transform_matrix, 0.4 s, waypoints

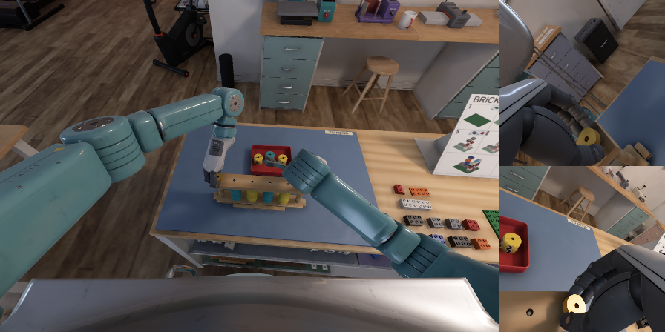R 399 -168 161, 0 1 -100, 72 -69 0, 22, tips 17 27 124, 24 63 125, 6 65 125. L 420 96 161, -1 0 -100, 97 -24 -1, 21, tips 19 -29 124, 24 -64 125, 7 -66 125. Base. Head 0 56. Camera 102 1 687, 56 0 -83, 0 -100 0
right matrix: 0.693 0.721 0.002 0.399 0.721 -0.693 0.005 -0.168 0.005 -0.002 -1.000 0.161; gripper: 0.022; thumb: 0.017 0.027 0.124; index: 0.024 0.063 0.125; middle: 0.006 0.065 0.125
left matrix: 0.236 0.972 -0.007 0.420 0.972 -0.236 -0.005 0.096 -0.006 -0.006 -1.000 0.161; gripper: 0.021; thumb: 0.019 -0.029 0.124; index: 0.024 -0.064 0.125; middle: 0.007 -0.066 0.125
base: 0.000 0.000 0.000
head: -0.001 0.977

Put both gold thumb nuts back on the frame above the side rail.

right matrix: 0.686 0.727 -0.001 0.398 0.727 -0.686 0.002 -0.169 0.001 -0.002 -1.000 0.161; gripper: 0.037; thumb: 0.015 0.020 0.124; index: 0.024 0.074 0.125; middle: 0.006 0.073 0.125
left matrix: 0.240 0.971 -0.001 0.419 0.971 -0.240 0.001 0.094 0.001 -0.001 -1.000 0.161; gripper: 0.036; thumb: 0.016 -0.020 0.124; index: 0.023 -0.073 0.125; middle: 0.007 -0.072 0.124
head: -0.003 0.977
